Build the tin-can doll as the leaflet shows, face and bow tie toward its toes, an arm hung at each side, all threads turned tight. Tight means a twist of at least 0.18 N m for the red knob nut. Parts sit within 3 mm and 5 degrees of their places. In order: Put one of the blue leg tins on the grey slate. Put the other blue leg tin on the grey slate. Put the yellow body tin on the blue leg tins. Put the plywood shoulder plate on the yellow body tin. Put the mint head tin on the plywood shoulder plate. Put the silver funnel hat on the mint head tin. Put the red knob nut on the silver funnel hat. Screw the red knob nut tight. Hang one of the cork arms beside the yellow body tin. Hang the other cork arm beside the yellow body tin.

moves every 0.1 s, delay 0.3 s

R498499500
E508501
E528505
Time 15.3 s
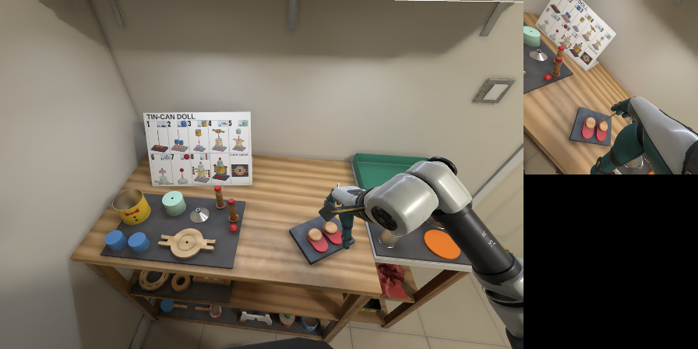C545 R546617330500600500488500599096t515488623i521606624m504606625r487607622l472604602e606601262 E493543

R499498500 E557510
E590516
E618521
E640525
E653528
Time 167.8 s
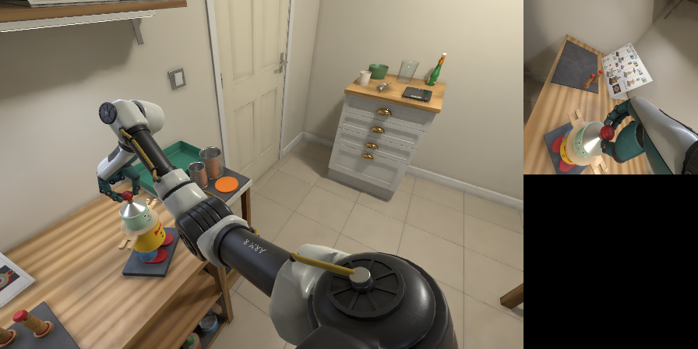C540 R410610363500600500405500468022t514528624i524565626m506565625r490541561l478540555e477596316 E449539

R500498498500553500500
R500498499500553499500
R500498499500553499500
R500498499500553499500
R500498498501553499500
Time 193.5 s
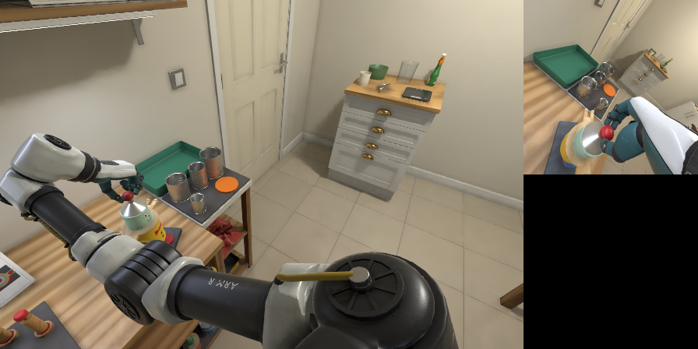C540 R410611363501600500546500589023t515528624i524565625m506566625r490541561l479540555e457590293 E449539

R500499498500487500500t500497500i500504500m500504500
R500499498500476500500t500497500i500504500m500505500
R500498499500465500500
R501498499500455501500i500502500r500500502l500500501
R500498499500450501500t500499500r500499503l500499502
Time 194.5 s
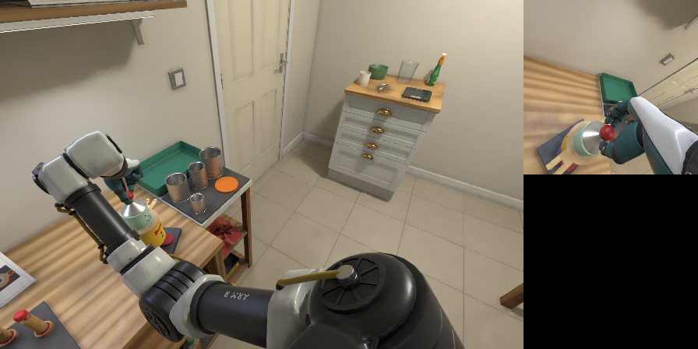C540 R410611363501600500445501584032t515523624i524570625m506571625r490540564l478539558e467605294 E449539

R501498499500445500500
R501498499499446501500l500500501
R500498498499446501500
R500497498499449500500
R500497498499452500500
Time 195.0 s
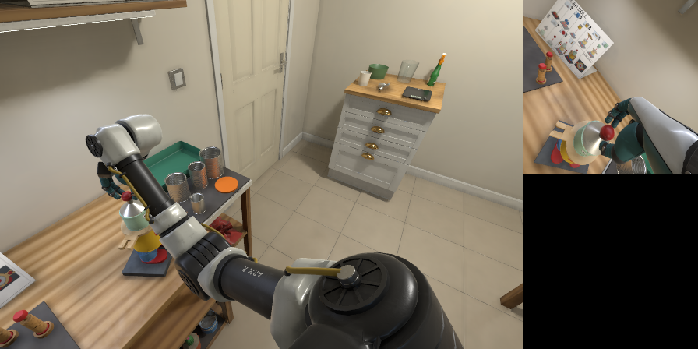C540 R410611363501600501400501503032t515523624i524571625m506571625r490540566l479539559e476602311 E449539

R501497498499459500500
R501498498499468500500
R501498499500475500500
R500498498500479500500
R501497498500487500500
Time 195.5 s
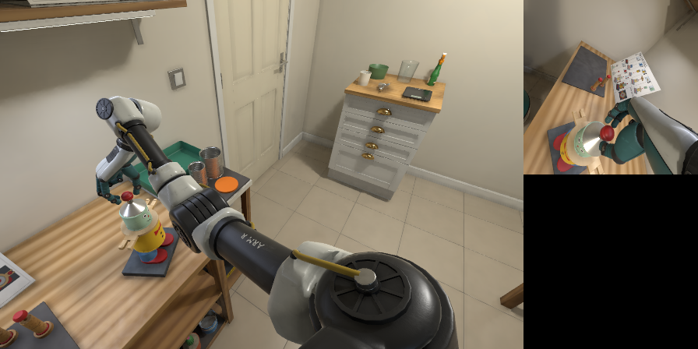C540 R410611363501600500426500433032t515523624i524571625m506571625r490540566l478539560e472582321 E449539

hold
hold
Rt500501500i499499500m500499500
Rt500505500i499496500m500495500
hold
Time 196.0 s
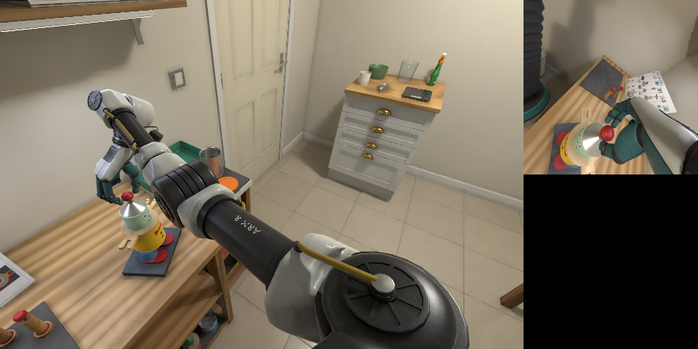C540 R410611363501600500441500419032t515523624i524571625m506571625r490540566l478539560e469570323 E449539

Rt500505500i500496500m500495500
Rt500505500i500496500m500495500
Rt500499500i500496500m500499500
Rt500502499i500499500m500499499
Rt500505499m500498499r500500498l501500498
R501499498t500506499r500500497
R501499498500505500500t500506499i500498499m500497499l501500497
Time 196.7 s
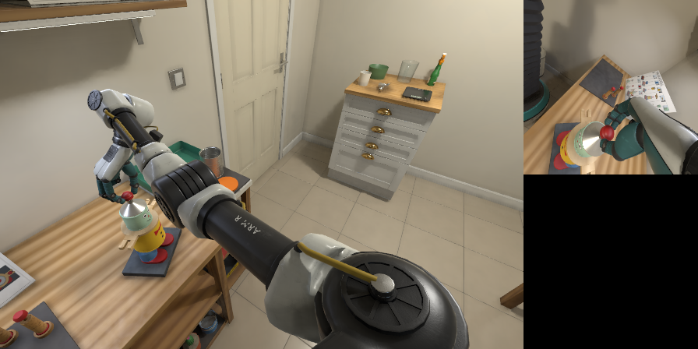C540 R410611363501600500441500420024t515527625i524566626m506566626r490540566l478539560e469570323 E449539

R500498498500514500500r500500497
R501498497500521500500r500501498l500500498
R501498497500524500500r500501498l500501498
R501499497500531500500
R500499498500539500500t503505499
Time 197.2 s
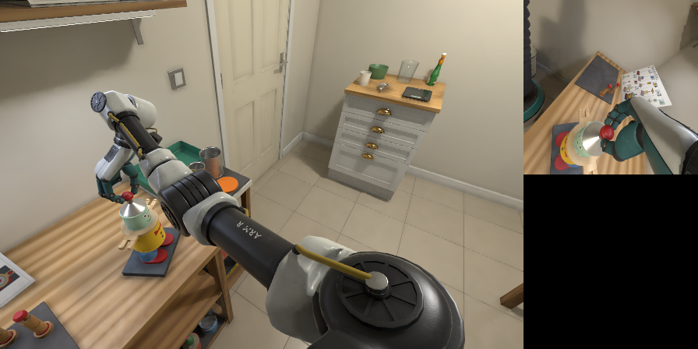C540 R410611363501600500428500430022t514528624i524566625m506565625r490540562l479539556e471580321 E449539

R500499498501547500500
R500499497500553500500
R500499497500557500500
R500499498500559500500
R499499498500559499500
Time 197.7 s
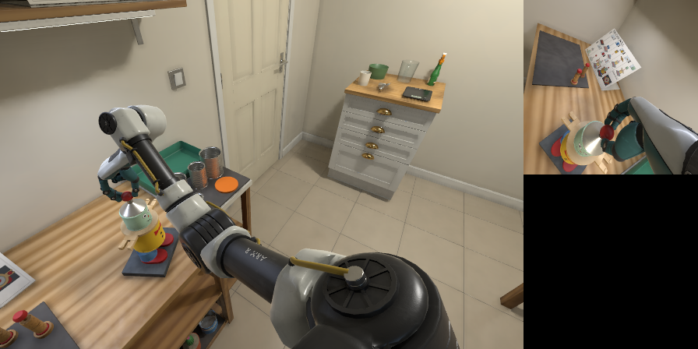C540 R410611363500600500400500493022t514529624i524566625m506565625r490541561l479540555e477600313 E449539

R499499498500560499500
R499499498501559499500
R500499498501559498500
R500499499501559498500
R499498499500560498500
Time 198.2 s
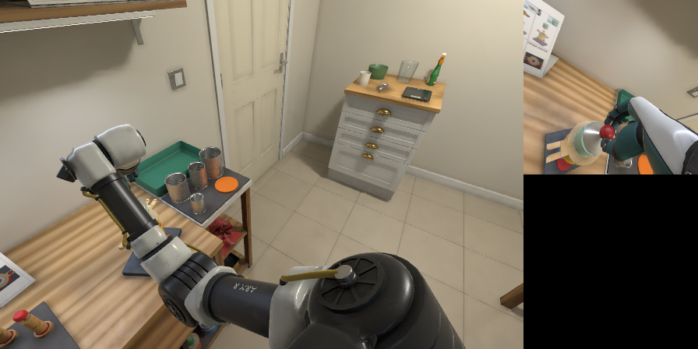C540 R410611363499600499444501583022t515529624i524566625m506565625r490541561l479540555e468606294 E449539

R499498499501557499500
R499498499501551499500
R500498499501540499500
R500498499500523498500
hold
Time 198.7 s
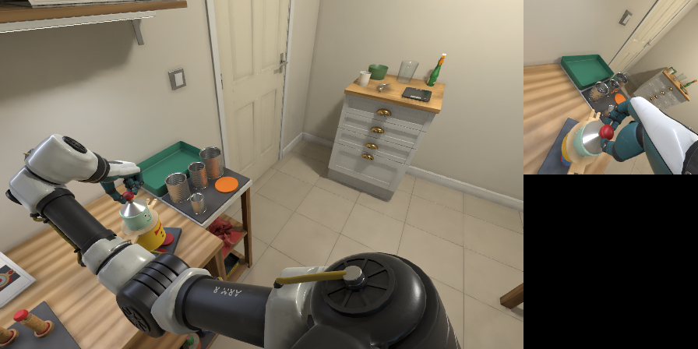C540 R410611363499600500537501593022t514528624i524566625m506564625r490541561l479540555e458593293 E449539

hold
R501498499500500500500
hold
hold
R500498499500498499500t503504499m500499500
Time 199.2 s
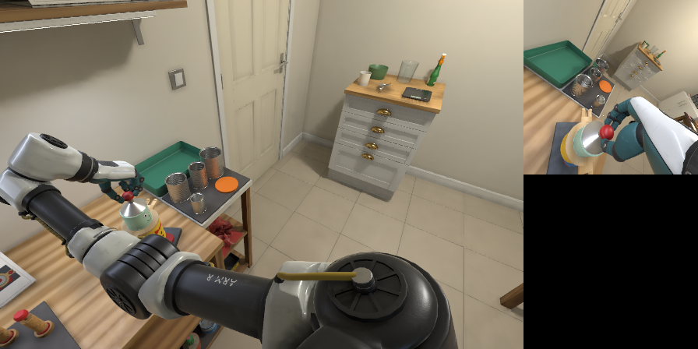C540 R410611363500600500555500583022t514528624i524566625m506564625r490541561l479540555e456588295 E449539

R500498499500496499500t501502500i500499500
R500498499500492500500t500499500i500501500m500501500
R500498499500486500500t500497500i500503500m500503500
R500499499500475500500t500496500i500505500m500505500
R500499498500464500500i500503500
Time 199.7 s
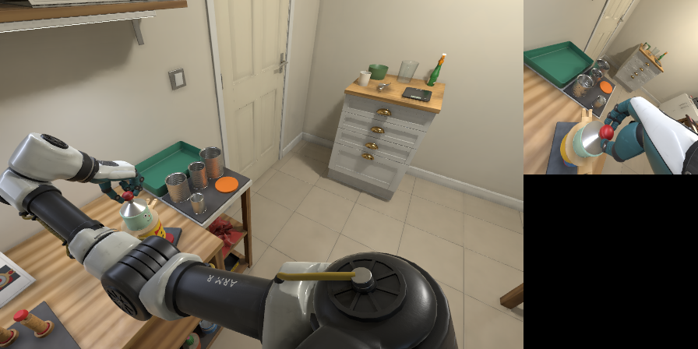C540 R410611363500600500551500586023t514527625i524566625m506564625r490541561l479540555e456589294 E449539

R501499498500453500500t500497500m500503500r500500501l500500501
R501498498500447500500m500502500r500500502l500499502
R501498499501444500500i500501500r500499503l500499503
R500498499501443500500t501500500r500499503
R500498499500443500500r500500502
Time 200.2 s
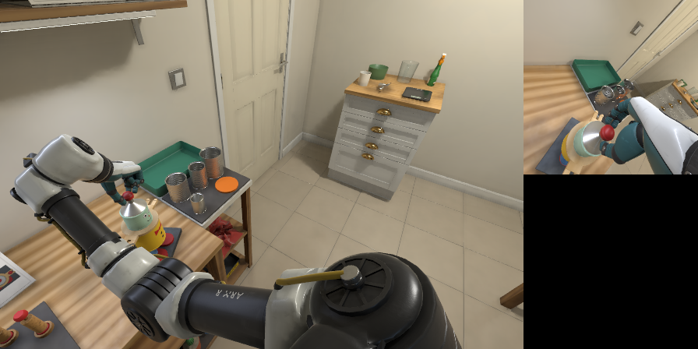C540 R410611363500600499488501599032t514523625i524570625m506570625r490541562l478540556e463601291 E449539

R500498498500444500500r500500502l501500502
R500498498500443501500
R500498498499443501500
R501497499499443500500
R501497499499444500500
